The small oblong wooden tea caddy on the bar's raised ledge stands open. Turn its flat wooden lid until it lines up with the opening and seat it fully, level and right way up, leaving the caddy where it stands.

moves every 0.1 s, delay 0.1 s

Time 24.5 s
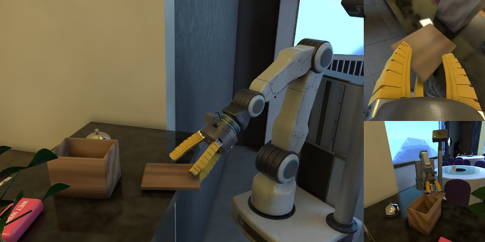C523 R503608423432558455428459555073e595548485

R499500501500500500460
R499500501500500500460
R499501500
hold
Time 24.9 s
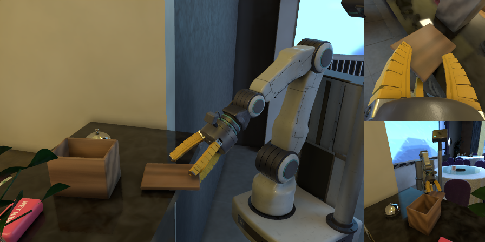C523 R503608423432558455428459555072e595548485

R499500500500500499460
R499500500500500499460
R499500500500500500460
R499501500500500500490
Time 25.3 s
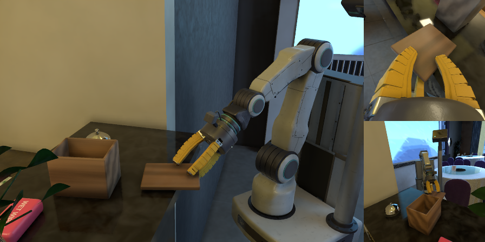C523 R503608423432558454428459556045e595548485

R499503500500500499490
R499503500501500498490
R499503500501500498490
R499504500501500498490
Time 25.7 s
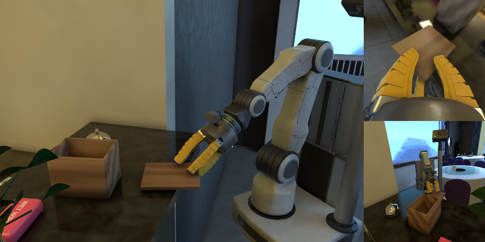C523 R503607423432556454428459556040e595548485

R499503500501500498490
R499503500502500498490
R498503500502500498490
R498504500502500498490
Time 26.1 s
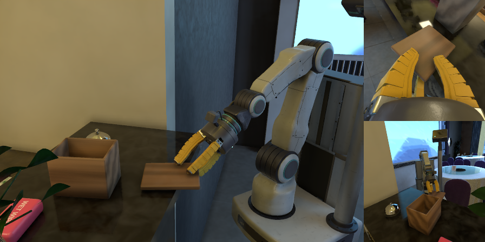C523 R503607423431556454428458556038e595548485

R499504500501500497490
R499503500501500497490
hold
hold
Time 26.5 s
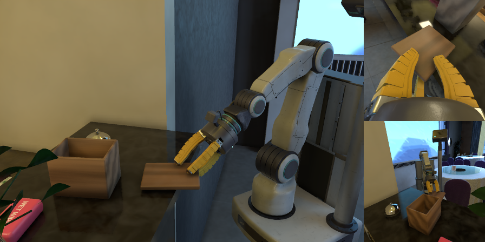C523 R503607423431556454429459556038e595548485

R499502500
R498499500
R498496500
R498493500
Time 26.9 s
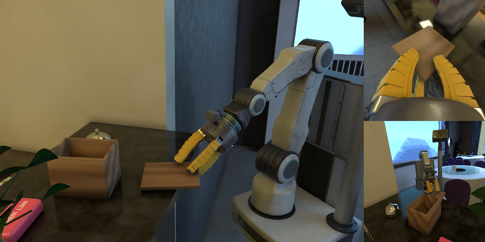C523 R503606423432557454428459556037e595548485

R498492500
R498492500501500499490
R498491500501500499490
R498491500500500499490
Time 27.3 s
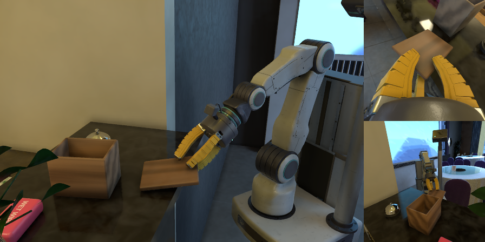C523 R503602423432558454428459556033e596548486

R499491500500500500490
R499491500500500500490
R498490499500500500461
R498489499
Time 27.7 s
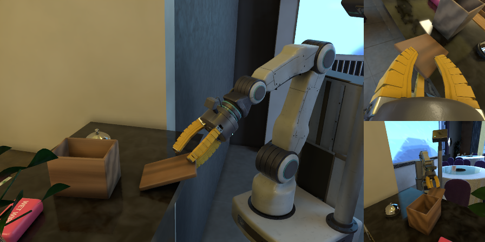C523 R503598423432558455428459556047e597549487

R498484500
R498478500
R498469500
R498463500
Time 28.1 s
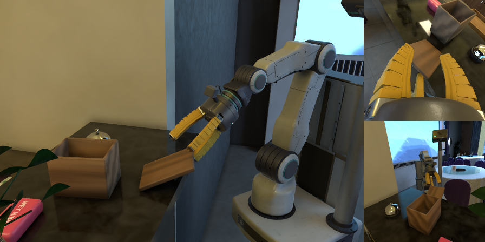C523 R502590423432558455428459556066e598549487

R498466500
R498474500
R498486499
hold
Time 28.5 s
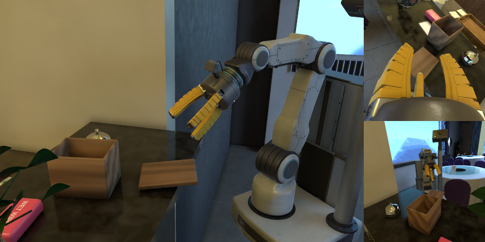C523 R502576423432558455428459556062e598549487

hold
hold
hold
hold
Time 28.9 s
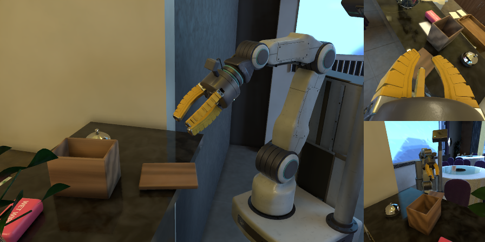C523 R502576422432558454428459556027e598549487

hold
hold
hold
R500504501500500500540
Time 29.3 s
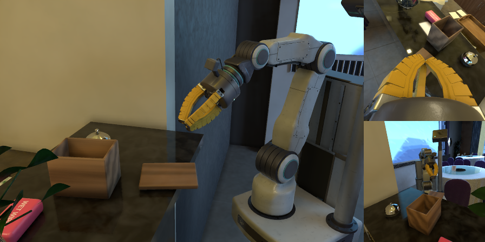C523 R502576422432558454428459556001e598549487

R501508502501500499540
R503514503501500498540
R505519504502500497540
R506521504502500497540
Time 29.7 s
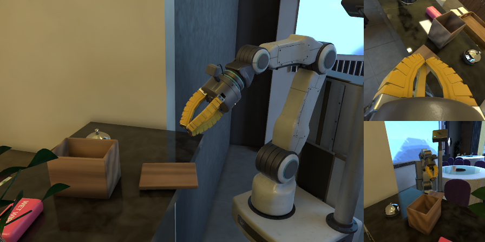C523 R504581423433559455427460555007e599549487

R506521504502500497540
R506521504502499497540
R506521504502499497540
R506521504502500497500
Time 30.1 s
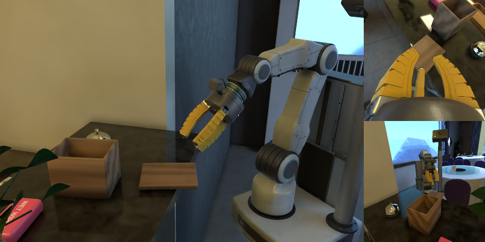C523 R507590425436563457425461553041e600550489

R505520504502500497500
R504516503502500497500
R502510501
R500505500
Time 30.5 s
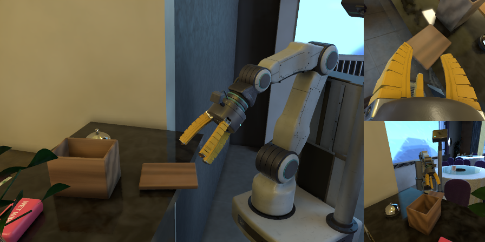C523 R509597426439567458423463552069e601550489

hold
hold
hold
R494505497499500502500
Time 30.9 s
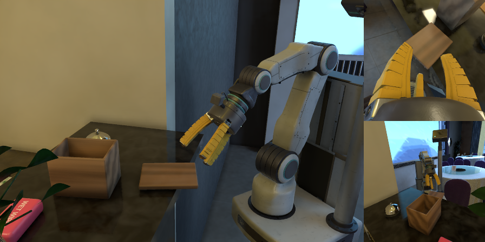C523 R510598426439567458423463552069e601550489

R489511494497500504500
R485516491496500505500
R484518490496500506500
R485516490496500506500
